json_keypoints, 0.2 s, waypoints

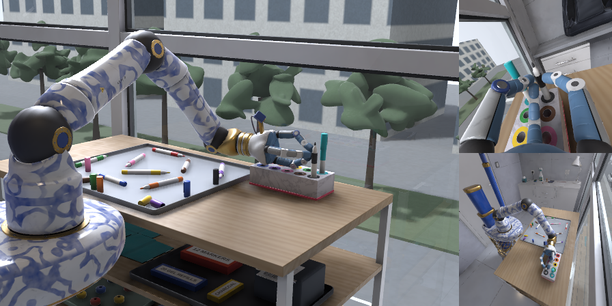R 658 -155 887, 30 -95 0, -58 -18 -79, 10, tips 0 -11 147, 17 11 147, -8 1 143. Base. Camera -383 -937 1222, 68 69 -25, 71 -70 2
{"arm": {"points": [621.8, -40.7, 887.2, 666.7, -152.4, 899.1, 649.2, -157.9, 875.2], "thumb": [0.0, -10.8, 146.5], "index": [16.7, 11.3, 146.7], "middle": [-8.1, 1.3, 143.4]}, "base": [0.0, 0.0, 0.000]}

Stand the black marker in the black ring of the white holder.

{"arm": {"points": [614.3, -20.5, 921.1, 663.8, -131.9, 924.2, 637.6, -136.1, 890.1], "thumb": [0.0, -21.4, 146.4], "index": [23.7, 14.9, 146.7], "middle": [-17.1, 7.8, 144.9]}, "base": [0.6, 0.1, 0.000]}
